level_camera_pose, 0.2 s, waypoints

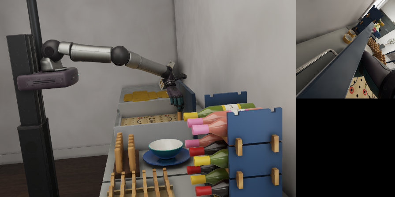R 143 414 1731, 4 100 -1, 30 -2 -95, 0, tips 14 41 124, 25 54 126, 6 51 123, -10 41 61, -21 40 56. Base. Camera 556, -2 19 98, 100 8 0
R536603683504600499530498405000t500500500i500500500m500500500r500500500l500500500 B500500500

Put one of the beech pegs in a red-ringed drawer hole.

R531598678503600498531497405027t501482500i500515500m500519502r500498503l501499503
